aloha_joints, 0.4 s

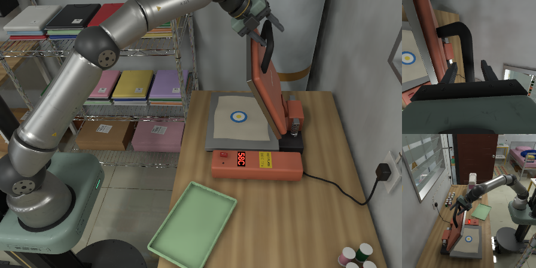R joints -36 43 10 47 -36 53 -40, 687 451 1180, 70 13 -70, 71 0 71, 56. Torso joints 497. Camera 593 -431 1644, -12 70 -71, 99 10 -7
[-0.631, 0.756, 0.183, 0.820, -0.628, 0.933, -0.695, 0.51, 0.497]

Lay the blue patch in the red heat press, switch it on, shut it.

[-0.631, 0.756, 0.183, 0.820, -0.628, 0.933, -0.695, 0.17, 0.497]
